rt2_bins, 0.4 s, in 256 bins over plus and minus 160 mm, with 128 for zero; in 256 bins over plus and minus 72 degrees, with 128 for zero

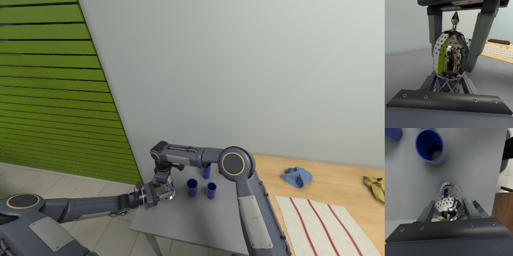R 449 172 111, 0 0 -100, -100 6 0, 66. L 451 168 57, 53 -83 -17, -85 -53 0, 57. Camera 61 9 718, 83 6 -56, 8 -100 0

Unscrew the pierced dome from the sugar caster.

0 128 129 128 129 127 212 114 128 128 128 128 128 128 136
